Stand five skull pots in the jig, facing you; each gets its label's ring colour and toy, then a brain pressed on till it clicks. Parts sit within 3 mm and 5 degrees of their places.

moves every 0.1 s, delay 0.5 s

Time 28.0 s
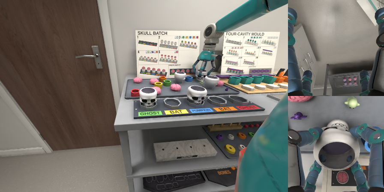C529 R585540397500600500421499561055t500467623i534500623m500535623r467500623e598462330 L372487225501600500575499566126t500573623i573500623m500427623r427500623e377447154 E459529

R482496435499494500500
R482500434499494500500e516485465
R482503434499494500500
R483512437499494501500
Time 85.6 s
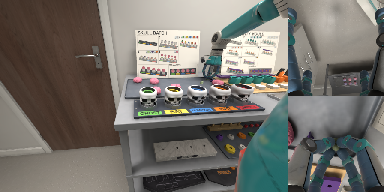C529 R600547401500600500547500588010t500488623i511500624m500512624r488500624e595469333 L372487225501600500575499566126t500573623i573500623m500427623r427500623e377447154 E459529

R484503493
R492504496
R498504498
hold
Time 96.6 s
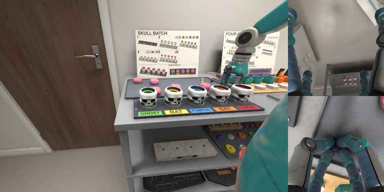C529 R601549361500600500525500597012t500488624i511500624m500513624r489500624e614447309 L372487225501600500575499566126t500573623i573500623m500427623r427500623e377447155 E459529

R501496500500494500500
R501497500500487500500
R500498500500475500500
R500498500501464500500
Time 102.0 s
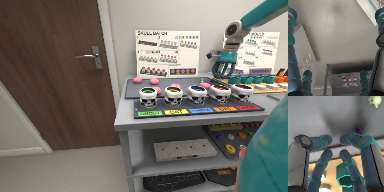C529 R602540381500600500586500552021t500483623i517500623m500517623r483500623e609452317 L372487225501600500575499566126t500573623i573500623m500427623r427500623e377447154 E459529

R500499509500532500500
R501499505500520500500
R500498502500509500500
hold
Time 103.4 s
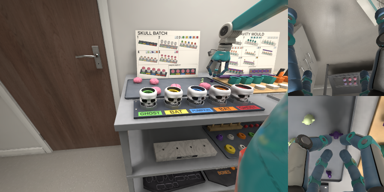C529 R602540391500600500580500441021t500483623i517500623m500517623r483500623e604458324 L372487225501600500575499566126t500573623i573500623m500427623r427500623e377447155 E459529

R500504499t500505500i494500500m500496501
Rt500505500m500495500r506500500
Rt500505500i494500500m500494500r506500500
Rt500505500i494500500m500494500r506500500
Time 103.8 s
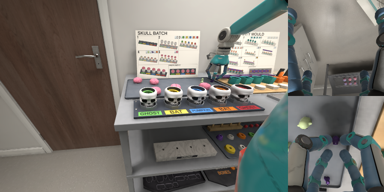C529 R602546391500600500582500443021t500483623i517500623m500517623r483500623e603461326 L372487225501600500575499566126t500573623i573500623m500427623r427500623e377447155 E459529

Rt500501500i498500499m500498499r502500499
Rt500501499i497500498m500498498r503500498
R501498500
R501496500
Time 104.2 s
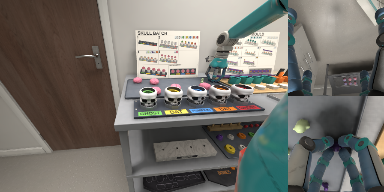C529 R602549391500600499583500444014t500487623i513500624m500514624r487500624e602462327 L372487225501600500575499566126t500573623i573500623m500427623r427500623e377447155 E459529

R499495499500495500500
R498496497500488500500
R496498494501476500500
R495499491501466500500
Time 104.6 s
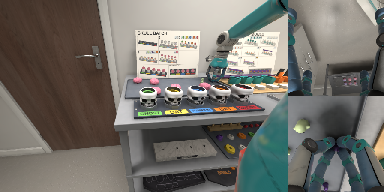C529 R602549391500600500583500444011t500489624i511500624m500512624r488500624e602462327 L372487225501600500575499566126t500573623i573500623m500427623r427500623e377447155 E459529

R495499491500462500500
R494498491500463500500
R495499493500472500500
R498499496500483500500
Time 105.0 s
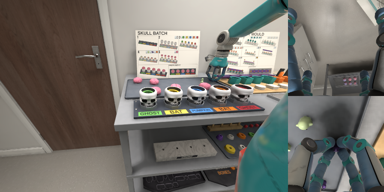C529 R601548390500600500590500456011t500489623i511500624m500512623r489500624e603461325 L372487225501600500575499566126t500573623i573500623m500427623r427500623e377447154 E459529

R499501498500492501500
R500502499
R500502500500500500500
Ri498500499m500499500r502500499
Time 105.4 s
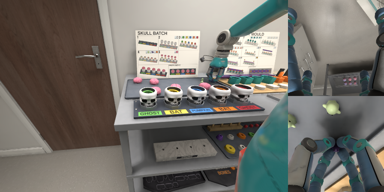C529 R599548387500600500600500503011t500489623i511500624m500512623r489500624e605459324 L372487225501600500575499566126t500573623i573500623m500427623r427500623e377447155 E459529

Rt500501500i499500500r501500500
R501499499t500499500i501500500m500501500r499500500
Rt500498500i502500500m500502500r498500500
Rt500496500i504500500m500504500r496500500
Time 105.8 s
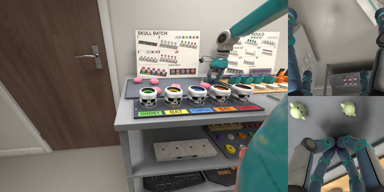C529 R598548386500600500598500519011t500489623i511500624m500512623r489500624e605459323 L372487225501600500575499566126t500573623i573500623m500427623r427500623e377447155 E459529

Rt500495500i505500500m500505500r495500500
Rm500503500
Ri503500499r498500499
R500499500
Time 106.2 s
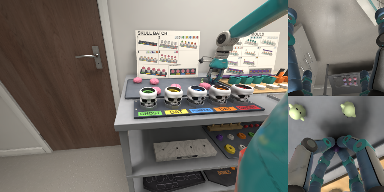C529 R598549386500600500598500519011t500488624i511500624m500513624r488500624e605459324 L372487225501600500575499566126t500573623i573500623m500427623r427500623e377447155 E459529

hold
hold
hold
R500498499
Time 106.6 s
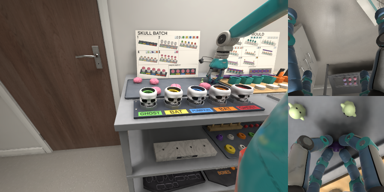C529 R598549386500600500598500519020t500483624i516500624m500517624r484500624e605459324 L372487225501600500575499566126t500573623i573500623m500427623r427500623e377447155 E459529

R500493499
R501487500
R500482500
R500480499
R501486499
hold
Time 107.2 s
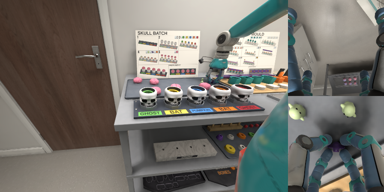C529 R598549386500600500598500519021t500483624i517500623m500517624r483500623e605459324 L372487225501600500575499566126t500573623i573500623m500427623r427500623e377447155 E459529

hold
R500499500
R500498500
R500492500
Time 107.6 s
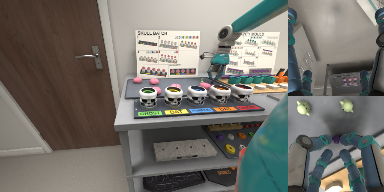C529 R598542386500600500598500519021t500483624i517500623m500517624r483500623e606456322 L372487225501600500575499566126t500573623i573500623m500427623r427500623e377447154 E459529

R501484499
R501472499
R500465499
R500469499
R500479500
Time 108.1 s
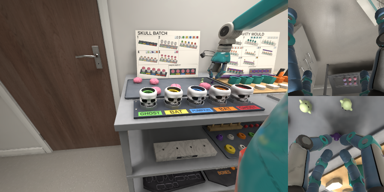C529 R598541386500600500598500519021t500483624i517500623m500517624r483500623e607456321 L372487225501600500575499566126t500573623i573500623m500427623r427500623e377447155 E459529

R501490500
hold
hold
hold
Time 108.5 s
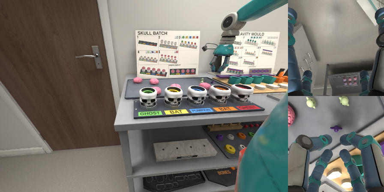C529 R598531385500600500598500519021t500483624i517500623m500517624r483500623e608452318 L372487225501600500575499566126t500573623i573500623m500427623r427500623e377447155 E459529

Rt500492502i511500503m500508502r489500504
Rt500474505i535500505m500526505r465500505
Rt500458503i564500495m500544503r435500494
Rt500457498i565500485m500547497r435500485
Rt500470495i544500484m500534494r456500484
Rt500482495i521500488r479500488
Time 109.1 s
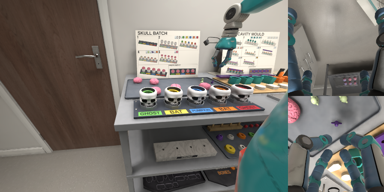C529 R598525385500600500598500519021t500483624i517500623m500517624r483500623e609451317 L372487225501600500575499566126t500573623i573500623m500427623r427500623e377447155 E459529

Ri510500492r492500494
Rt500496499i507500494m500503499r493500494
Rt500499500
Rt500505500m500495500
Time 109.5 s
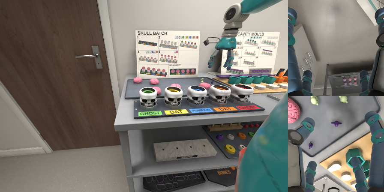C529 R598526385500600500598500519109t500439627i579500620m500560627r420500620e608451317 L372487225501600500575499566126t500573623i573500623m500427623r427500623e377447155 E459529

R500498500500498500500t500513500m500487500
R500499500500496500500t500512500
R499499501500494500500t500510500m500489500
R499499502500491500500t500507500m500488500
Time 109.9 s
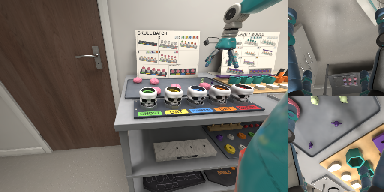C529 R598526385500600500598500519126t500426623i594500610m500572623r407500611e608451317 L372487225501600500575499566126t500573623i573500623m500427623r427500623e377447155 E459529

R498499502500487500500t500506500m500488500
R498499502500483500500t500505500m500488500
R497499503500480500500t500506500m500488500
R497499504500478500500t500507500m500488500
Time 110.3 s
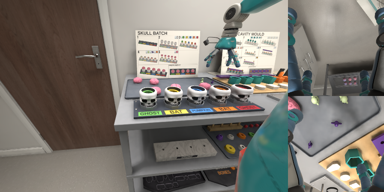C529 R598526386500600500597500523109t500439623i596500609m500560623r404500609e608451318 L372487225501600500575499566126t500573623i573500623m500427623r427500623e377447155 E459529

R497499504500477500500t500508500m500488500
R496498504500476500500t500508500m500488500
R496498504501476500500t500508500m500488500
R497499505501477500500t500509500m500488500
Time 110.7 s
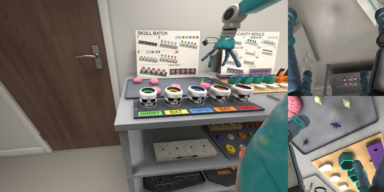C529 R597526387500600500592500540090t500445624i596500608m500549623r404500609e608451318 L372487225501600500575499566126t500573623i573500623m500427623r427500623e377447155 E459529

R497499504500477500500t500512500m500488500
R497499504500476500500t500513500m500489500
R497499504500476501500t500513500m500494500
R497499504500476500500t500513500m500496500
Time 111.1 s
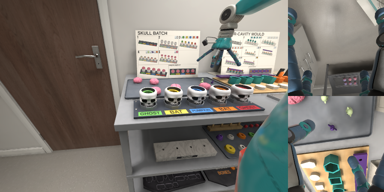C529 R595526389500600500569500572065t500455624i596500608m500534623r404500609e607453320 L372487225501600500575499566126t500573623i573500623m500427623r427500623e377447154 E459529

R496500504500476500500t500502499m500497499
R496501504500476500500t500500499i499500501m500497499r501500501
R497504504500477500500t500502499i501500500m500498499r499500500
R497508504500477500500t500504500i499500501r501500501
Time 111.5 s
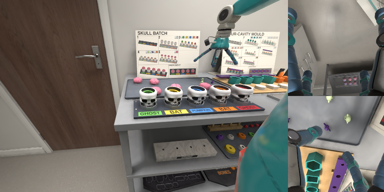C529 R594526391501600500544499590042t500467624i596500608m500522624r404500609e606454322 L372487225501600500575499566126t500573623i573500623m500427623r427500623e377447154 E459529

R496513504500477500500t500504500i498500502r502500502e494505506
R497515505501477500500i498500501r502500501e493505508
R497517504501479501500
R497519502500482500500i502500498r498500498
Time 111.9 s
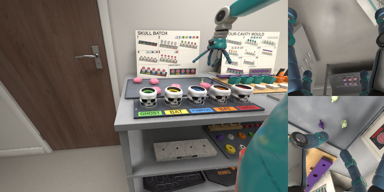C529 R592526393500600500508500600029t500475623i596500609m500518623r404500609e604456323 L372487225501600500575499566126t500573623i573500623m500427623r427500623e377447154 E459529

R498516502500486500500
R499512502500489500500i503500497r497500497
R499507501500492500500i502500498
R499504500500495500500r498500498
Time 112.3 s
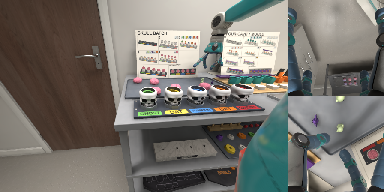C529 R591531395500600500473500596024t500479623i594500611m500517623r406500611e602458326 L372487225501600500575499566126t500573623i573500623m500427623r427500623e377447154 E459529

hold
R501499500
hold
hold
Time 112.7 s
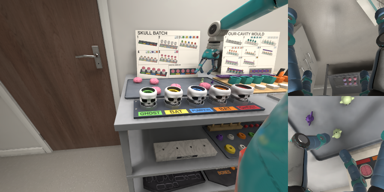C529 R589539396500600500451500587024t500480623i592500612m500517623r408500612e600462329 L372487225501600500575499566126t500573623i573500623m500427623r427500623e377447154 E459529

R500502500
R500506500500501500500
R500512499500503500500
R500516499500504500500
R500514500500503500500
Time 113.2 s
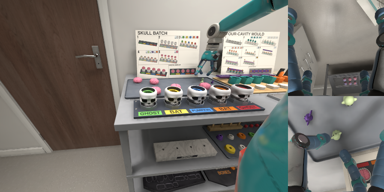C529 R589540396500600500448500586024t500480623i591500613m500517623r409500613e599462329 L372487225501600500575499566126t500573623i573500623m500427623r427500623e377447154 E459529

R501508500t500503500i505500496m500498500r495500496
R501503499501501500500t500504500m500496500
Rt500504500
R500499499t500504500m500496500
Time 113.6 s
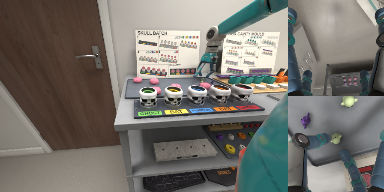C529 R589544396500600500451500587024t500480623i591500613m500517623r409500613e599464330 L372487225501600500575499566126t500573623i573500623m500427623r427500623e377447155 E459529

R500499500t500504500m500496500
Rt500504500m500496500
Rt500504500m500496500
Rt500504500m500496500
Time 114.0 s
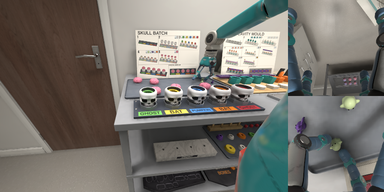C529 R589548396500600501453500588019t500482623i595500610m500515623r405500610e598466330 L372487225501600500575499566126t500573623i573500623m500427623r427500623e377447155 E459529

Rt500501499m500499499
Rt500500499m500499499r501500500
R500498499i499500501r501500501
R500491499
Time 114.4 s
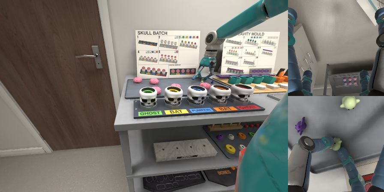C529 R589548396500600501453500588011t500487623i596500609m500511623r404500609e598466330 L372487225501600500575499566126t500573623i573500623m500427623r427500623e377447154 E459529

R501481497
R501467488500501500500
R501458476500503500500
R501462459500505500500
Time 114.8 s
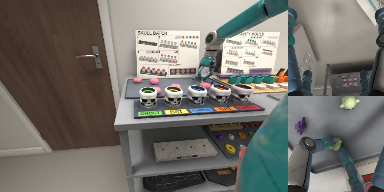C529 R589548396500600501453500588010t500487623i596500609m500510623r405500610e598466330 L372487225501600500575499566126t500573623i573500623m500427623r427500623e377447155 E459529

R501473446500507500500
R502486439499507500500
R501495437499507501500
R501499435499508501500e514473457
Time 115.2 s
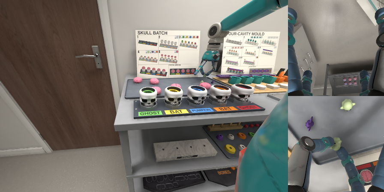C529 R589538393500600501454500589010t500487623i595500610m500510623r405500610e601461327 L372487225501600500575499566126t500573623i573500623m500427623r427500623e377447154 E459529

R501500436499508500500e511477457
R501499440500507500500
R501499447499506500500
R500499461499505501500
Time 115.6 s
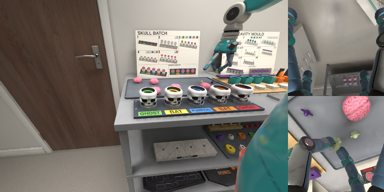C529 R589529369501600501463500593010t500487623i595500610m500510623r405500610e612445311 L372487225501600500575499566126t500573623i573500623m500427623r427500623e377447155 E459529

R500500476
R500499489500501500500
hold
R500499500499500500500
